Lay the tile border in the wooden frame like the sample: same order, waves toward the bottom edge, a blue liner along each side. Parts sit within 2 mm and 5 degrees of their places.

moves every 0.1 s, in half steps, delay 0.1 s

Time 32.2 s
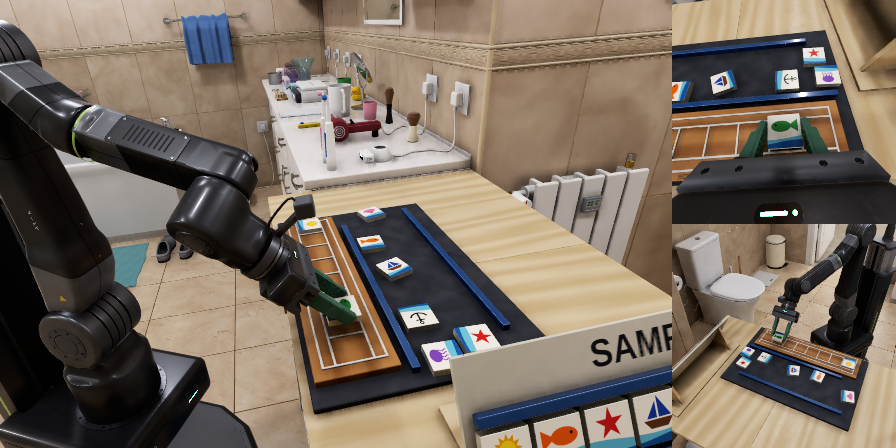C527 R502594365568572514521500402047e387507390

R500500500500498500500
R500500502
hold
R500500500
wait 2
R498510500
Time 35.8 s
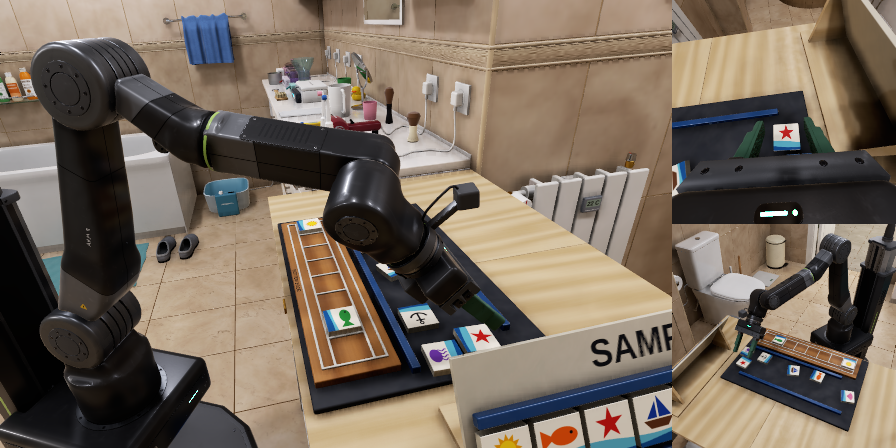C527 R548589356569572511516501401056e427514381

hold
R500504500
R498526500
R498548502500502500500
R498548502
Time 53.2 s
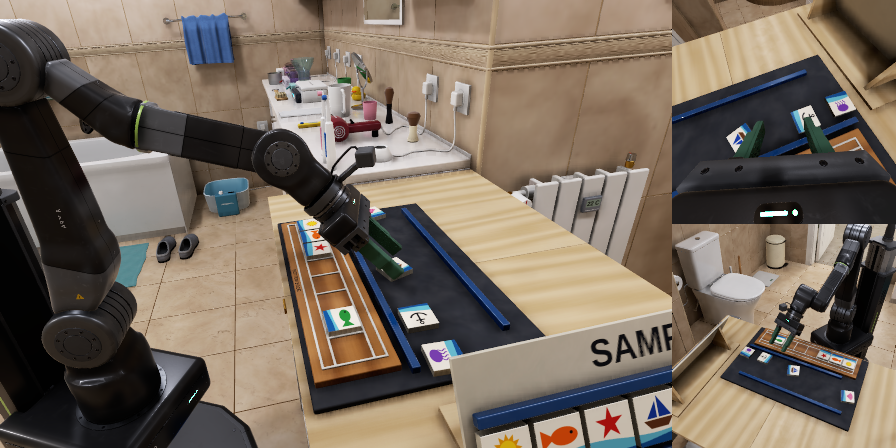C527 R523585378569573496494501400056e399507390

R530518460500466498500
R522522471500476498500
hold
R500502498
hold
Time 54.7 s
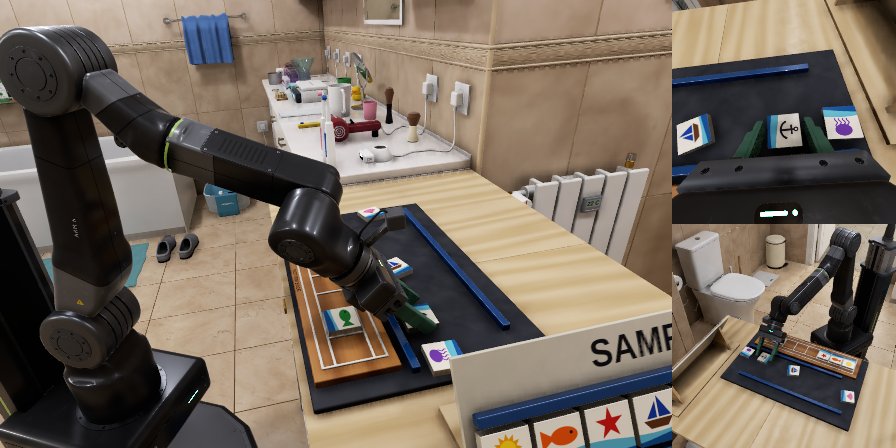C527 R530601368568572513518500402056e415510386

hold
R498498500500500500460
R498498500500500500460
R498498500500500500460
R500498500500500500460
R500498500500500500490
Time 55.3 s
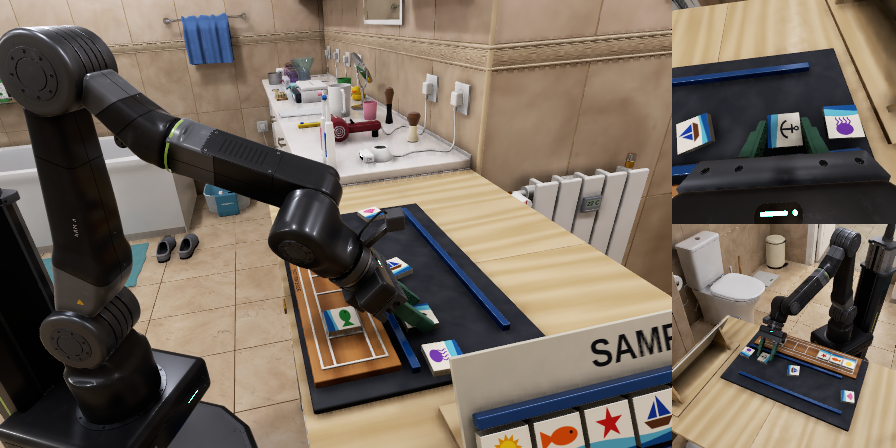C527 R530602369568572513518500402047e415510386

R498500500500500500490
R498500500500500500490
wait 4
R498476500
R496452501500498500500
R487444504500484500500
R479448507500468500500
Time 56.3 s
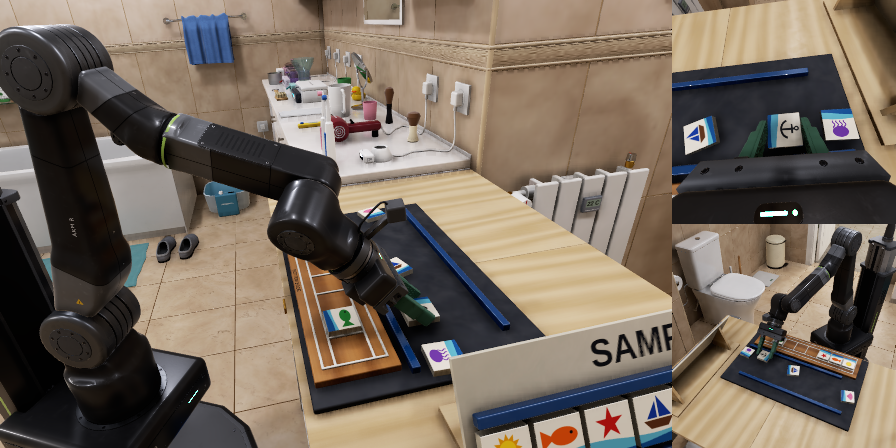C527 R530597369568572513519500402047e412509386

R468460512500454500500
R459472517500444500500
R455484516500440500500
R455494516502438500500
R455498516502438500500
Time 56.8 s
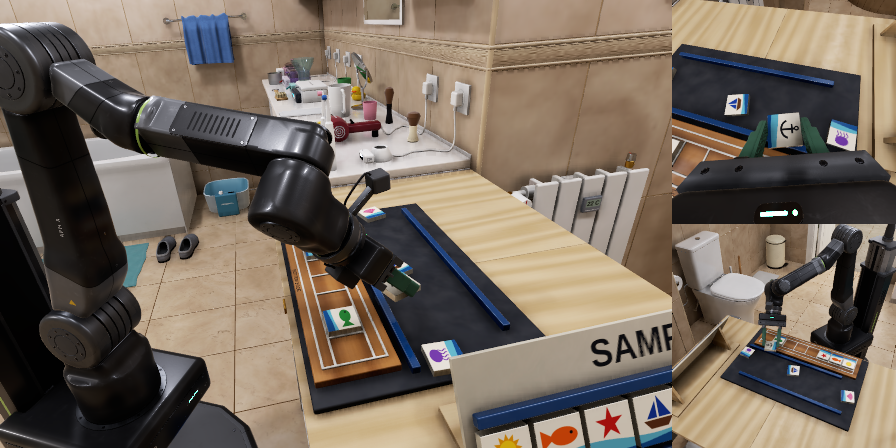C527 R521588372556573539558500418047e409509384

R455500516502438500500
R453500516500438500500
R453500516500438500500
R453500516500438500500
R454504514500438502500
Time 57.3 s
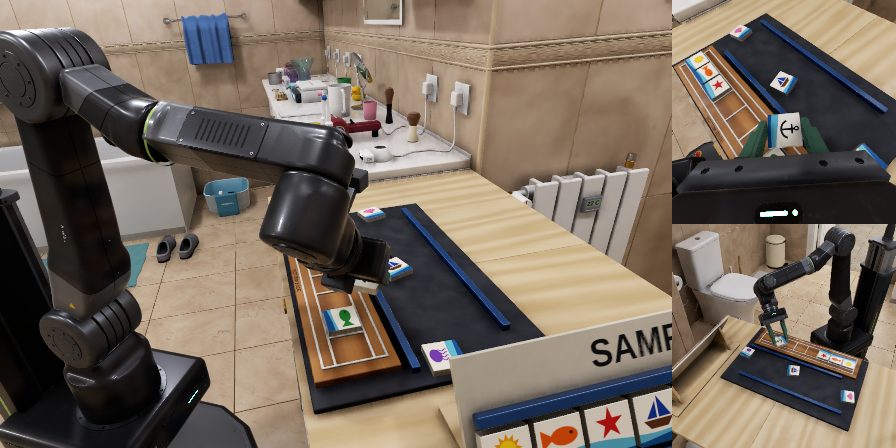C527 R509587376526572564593500463047e416511379

R456510514502440502500
R458520513502444502500
R464528509500456500500
R475528507500470500500
R485518504500484500500
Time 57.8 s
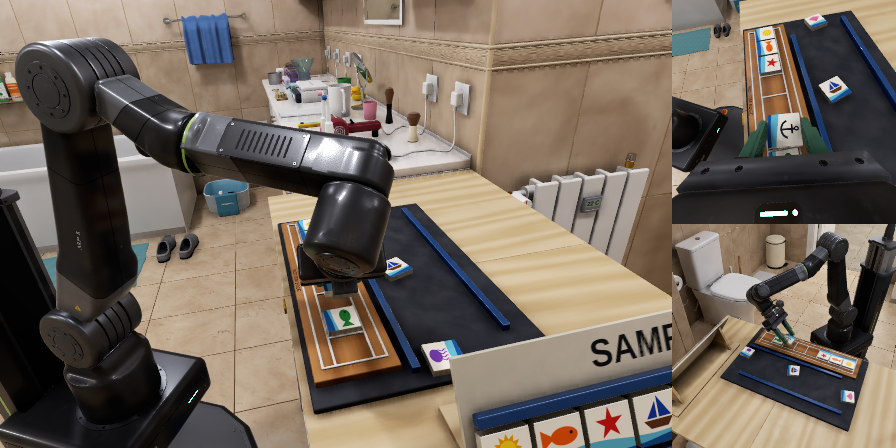C527 R498591379491572569599500513047e425514377

hold
hold
hold
R498510500
R498520500
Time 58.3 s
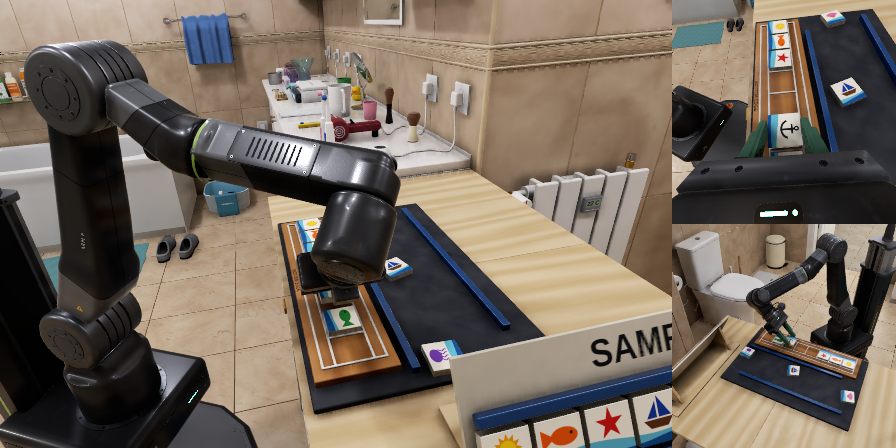C527 R496594380486572568598500520047e427515377

R498522500
R500518500
hold
R498502502
hold
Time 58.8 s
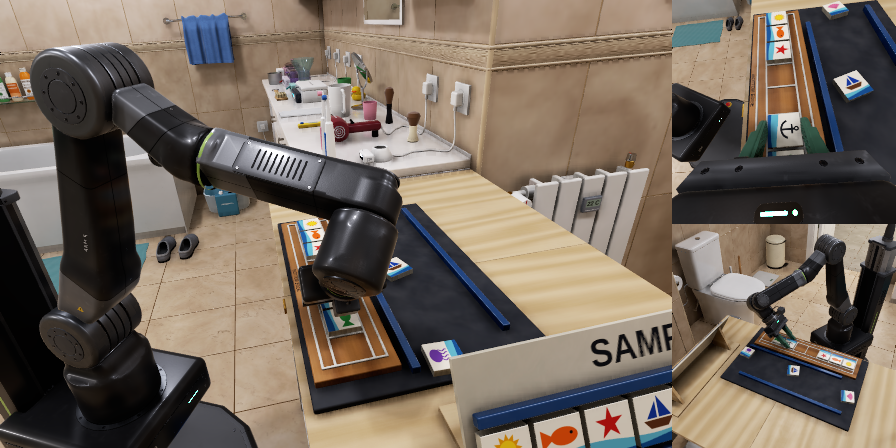C527 R497599380486572568598500520047e429515377

hold
R498500502500500500510
R498500502500500500509
hold
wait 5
R498476500
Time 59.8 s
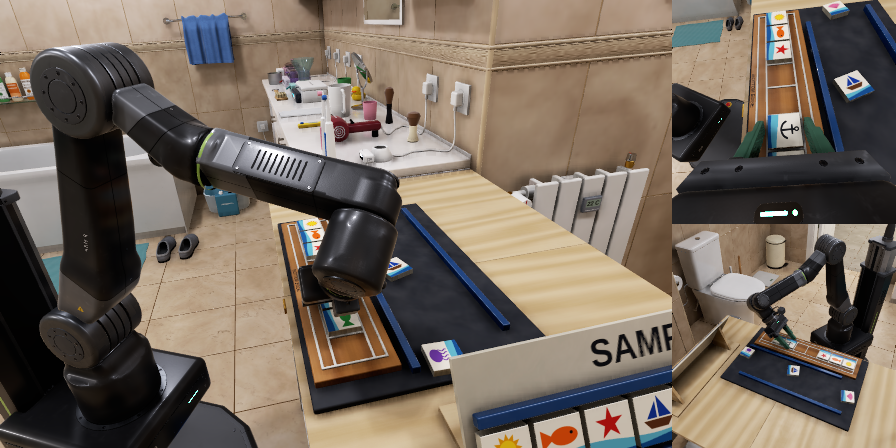C527 R496599380486572568598500520056e429515377

R499452504
R506444527500512500500
R515448556500526500500
R521458584500538500500
R525468598500546500500
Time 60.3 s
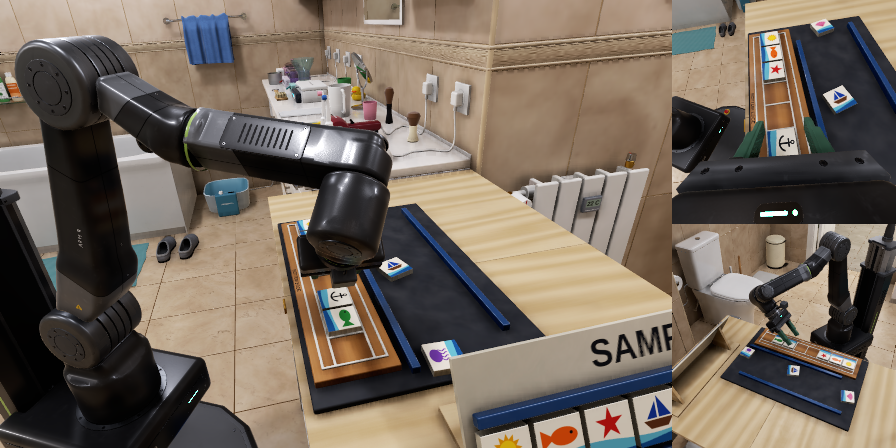C527 R498589386492572569599500511056e422512380

R528480607500550500500
R530492609500550498500
R530498607500550498500
R528500607500550500500
R528500607500552500500
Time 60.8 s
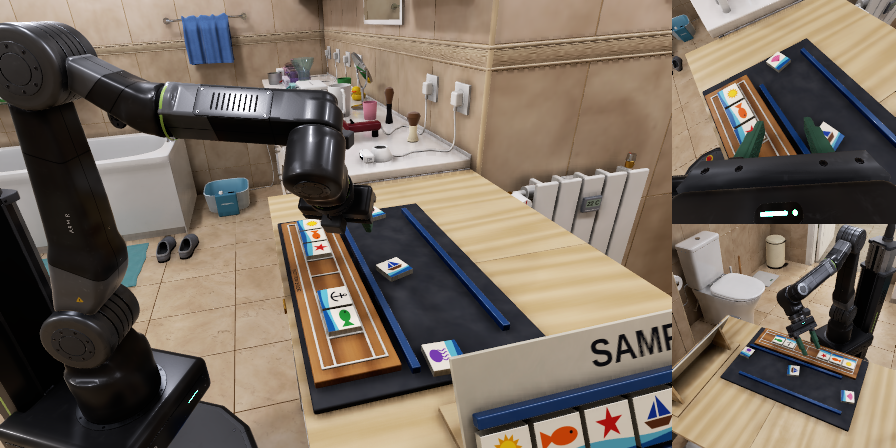C527 R506584414522572565594500467056e406508389

R530500605500552498500
R531500603500552498500
R529500603500550498500
R527502598500546498500
R524506590500542498500
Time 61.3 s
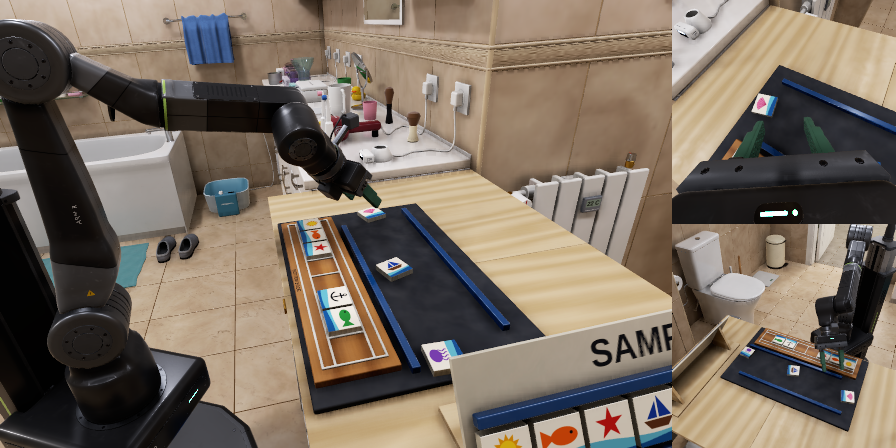C527 R514584442550573548569501427056e401507395

R520516575500534498500
R514524558500526498500
R508520533500516498500
R502508512
hold
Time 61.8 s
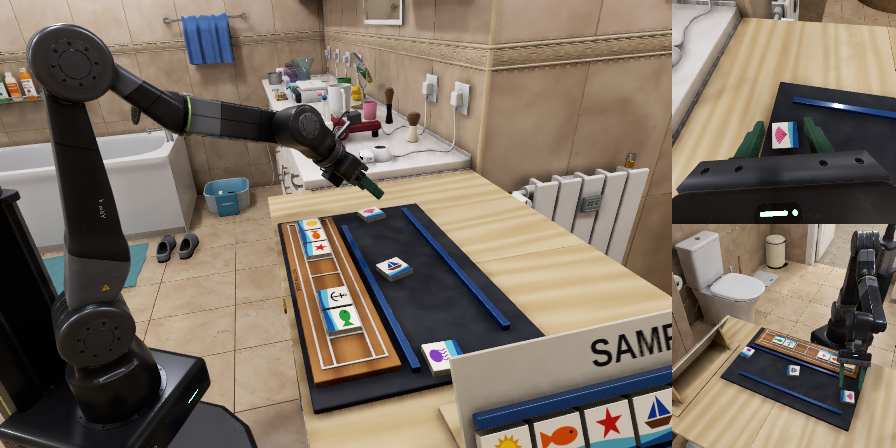C527 R519589460561573531546500411056e408509404

hold
hold
hold
R498526498
R498552500
R500552500
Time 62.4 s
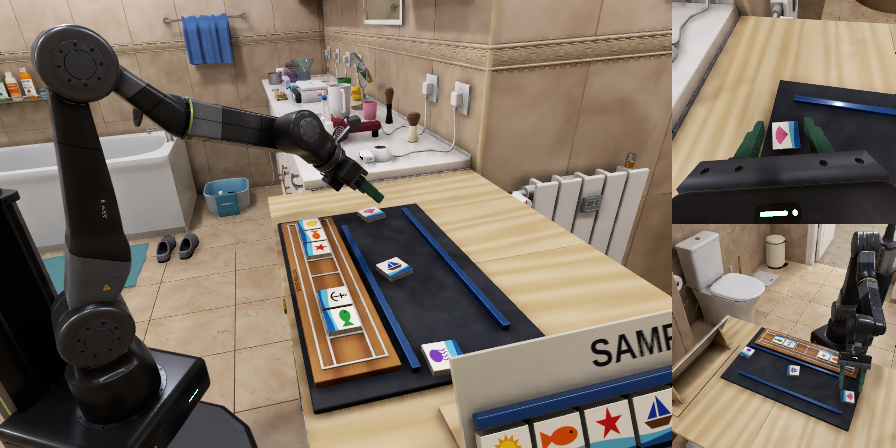C527 R519593460562572531545500411056e408510405

R500536500
R498526498
R498520498
R498512498
hold
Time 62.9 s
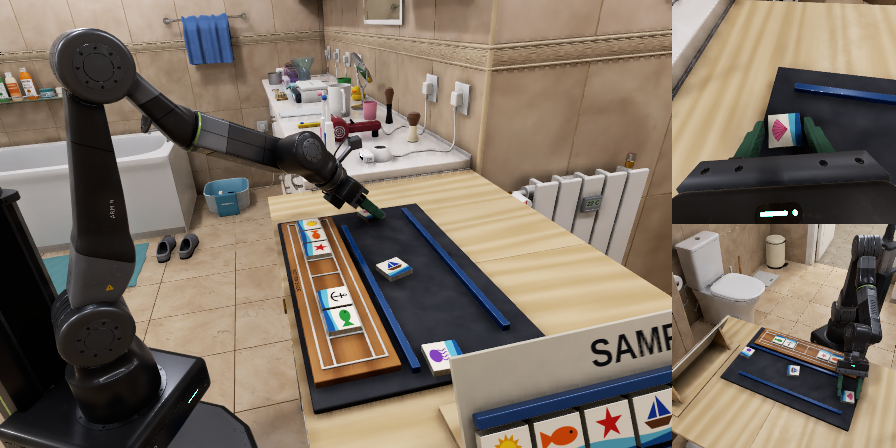C527 R519602460562572531545500411056e413511408

hold
R498498498502500500460
R498498498502500500460
R500498498500500500460
R500498500500500500460
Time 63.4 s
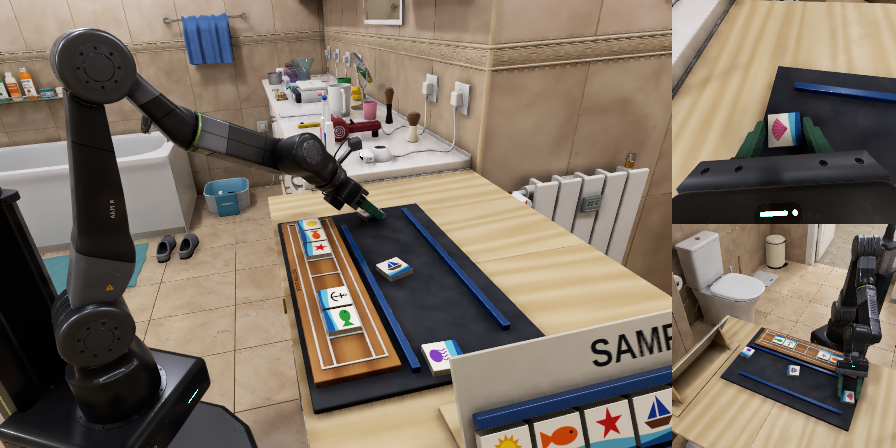C527 R519602460562572532545500411048e413511408

R498498500500500500490
R498498498500500500490
R498498498500500500490
hold
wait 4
R500476498
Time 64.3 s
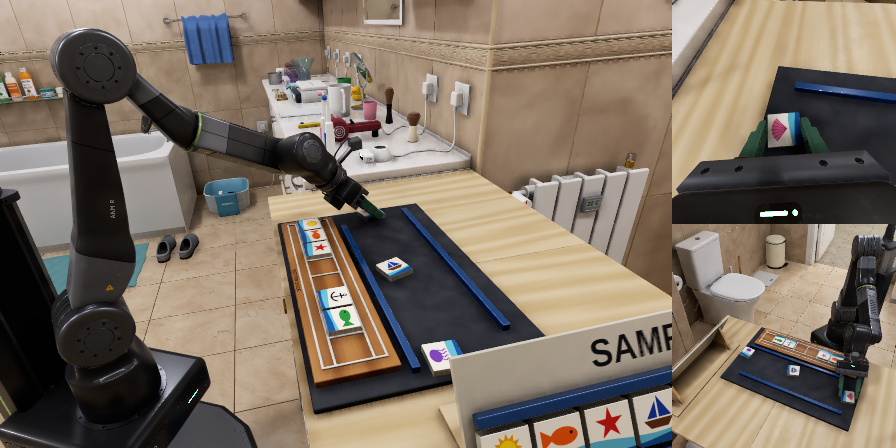C527 R519602460562572531545500411047e413511408

R499452496500502500500
R493444479500516500500
R485448458500532500500
R478452435500546500500
R474460422500556498500
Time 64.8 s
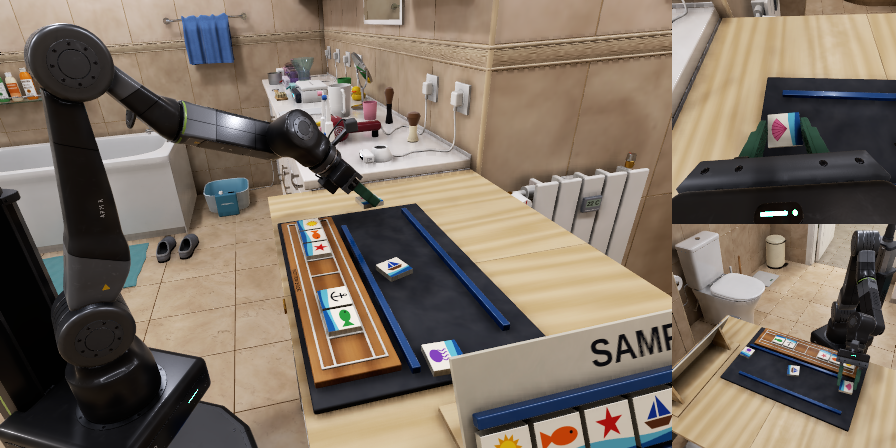C527 R517590454566572521530500405047e407509404

R473472416500560498500
R473484416500562500500
R473494416500562500500
R471498415498562500500
R471500413500562502500
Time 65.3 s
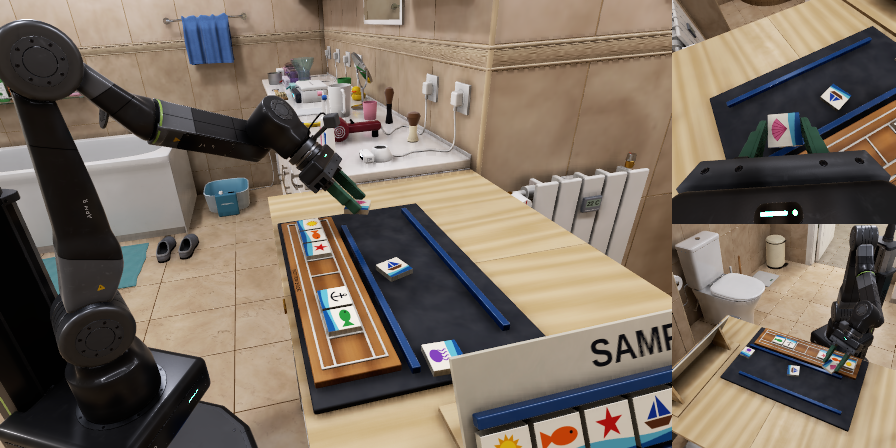C527 R510585432567572483475501403047e399507398

R471500415500562502500
R471502415500562500500
R469504415498562500500
R469510415500562502500
R469518417500562502500
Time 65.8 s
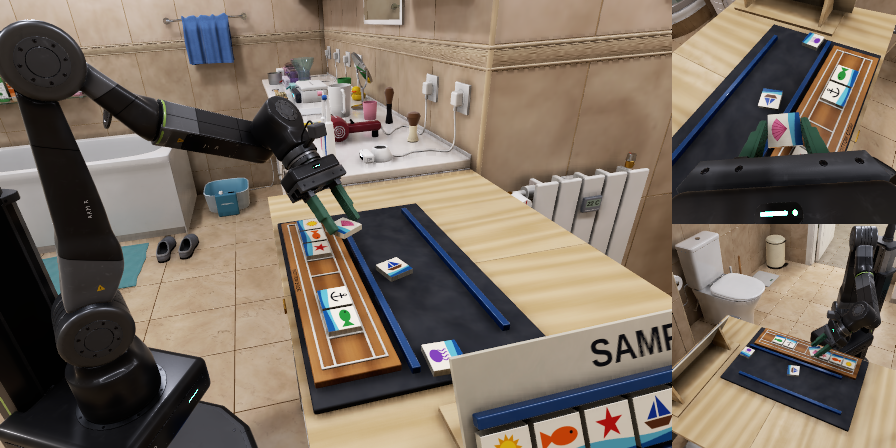C527 R502585409547572449426501432047e400508399

R468526421500560502500
R471530428500554502500
R477532443500544502500
R483530457500532500500
R489518478500518500500
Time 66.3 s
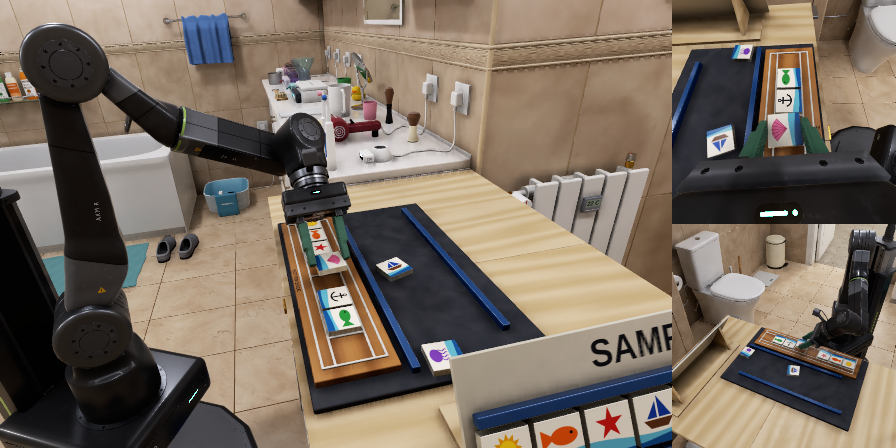C527 R495592391518572433403500474047e408509401

R495506491
hold
hold
R500510500
R500522500
R498524500
